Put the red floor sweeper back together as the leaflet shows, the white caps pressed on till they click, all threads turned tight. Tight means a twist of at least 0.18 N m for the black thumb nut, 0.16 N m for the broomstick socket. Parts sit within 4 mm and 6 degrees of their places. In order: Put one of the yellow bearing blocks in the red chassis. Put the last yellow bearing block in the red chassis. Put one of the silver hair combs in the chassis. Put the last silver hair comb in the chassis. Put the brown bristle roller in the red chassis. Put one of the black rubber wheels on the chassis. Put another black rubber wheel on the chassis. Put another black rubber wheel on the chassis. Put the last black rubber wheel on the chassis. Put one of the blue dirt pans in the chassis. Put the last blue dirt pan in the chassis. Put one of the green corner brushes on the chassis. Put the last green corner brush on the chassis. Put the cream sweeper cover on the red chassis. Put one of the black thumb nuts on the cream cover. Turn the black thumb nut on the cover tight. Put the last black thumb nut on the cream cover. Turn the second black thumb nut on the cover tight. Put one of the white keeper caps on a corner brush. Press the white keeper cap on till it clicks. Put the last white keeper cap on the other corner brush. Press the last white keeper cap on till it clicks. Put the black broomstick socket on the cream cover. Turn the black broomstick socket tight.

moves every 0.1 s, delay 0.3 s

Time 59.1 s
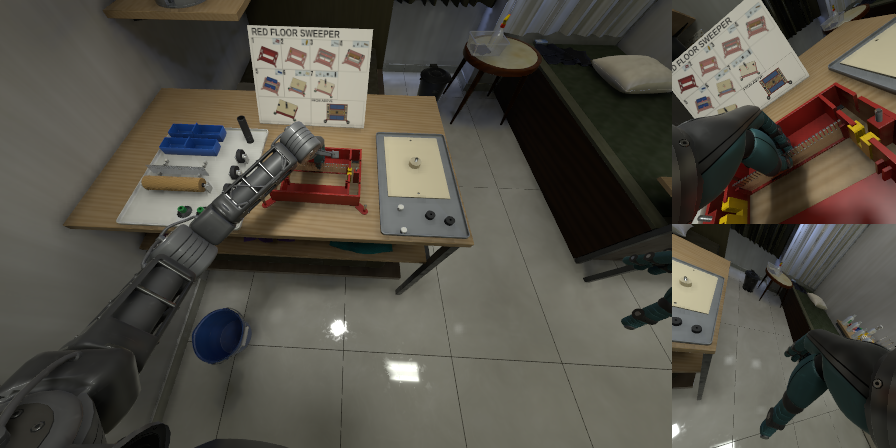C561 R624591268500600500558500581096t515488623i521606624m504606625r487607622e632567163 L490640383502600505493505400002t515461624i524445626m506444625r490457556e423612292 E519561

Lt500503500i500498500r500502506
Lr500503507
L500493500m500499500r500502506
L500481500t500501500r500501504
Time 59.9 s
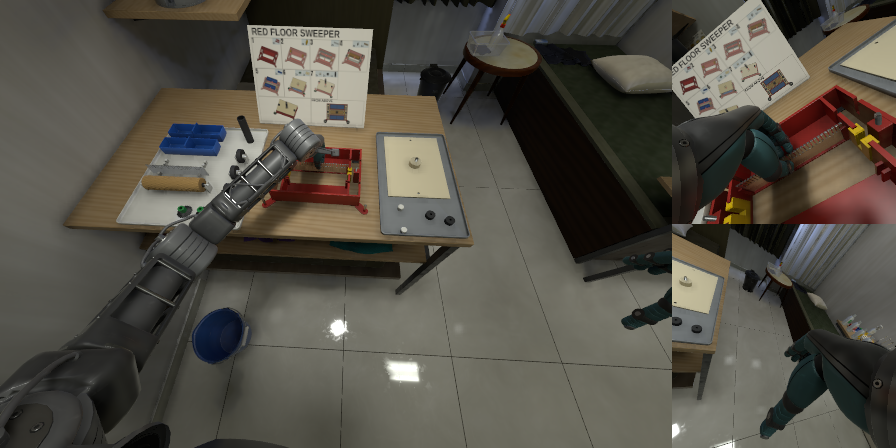C561 R624591268500600500558500581096t515488623i521606624m504606625r487607622e632567163 L490635382502600505493505400012t515467624i524440626m506439625r490460564e423610293 E519561

L435493498499500501500
L433498498499500501500e454493483
L433500499
L433500499
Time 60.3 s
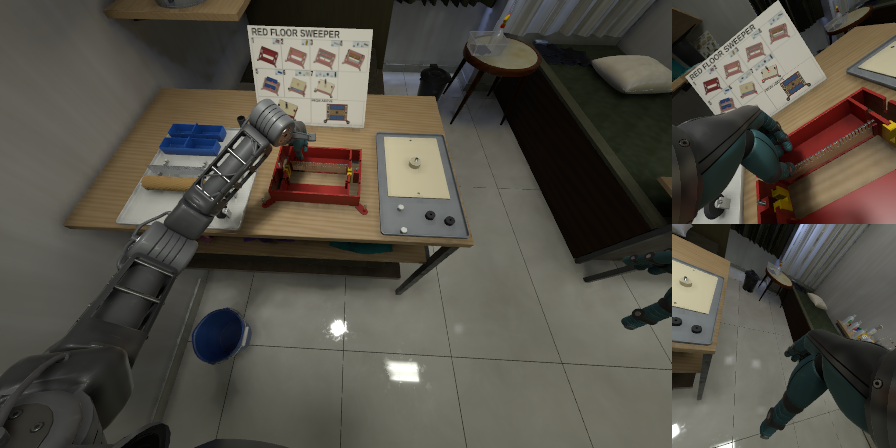C561 R624591268500600500558500581096t515488623i521606624m504606625r487607622e632567163 L466626382502600504493504400017t515469624i524437625m506437625r490460566e407608289 E519561

L433500499499500501500
L433500498
L434500499499499501500
L433500499
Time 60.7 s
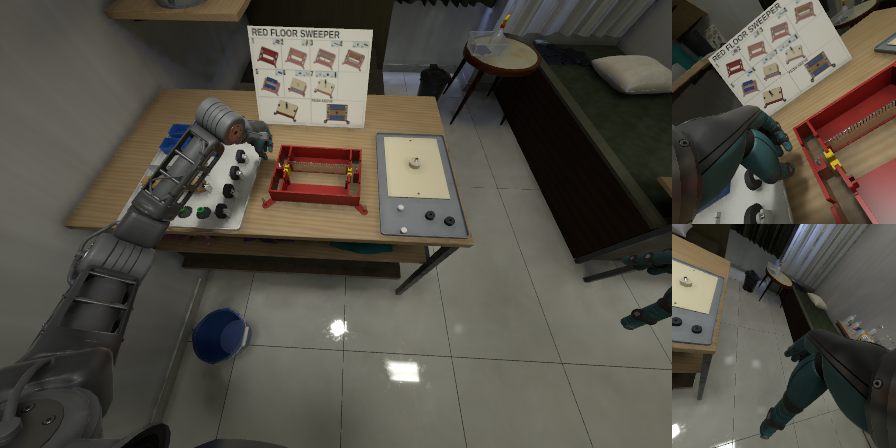C562 R621593269500600500559500581096t515488623i521606624m504606625r487607622e628568163 L440628383502600503492503400017t515469624i524437625m506437625r490460566e387606282 E519561

L433500499499500500500
L433500499499500500500
L434500499499499501500
L434501499499499501500
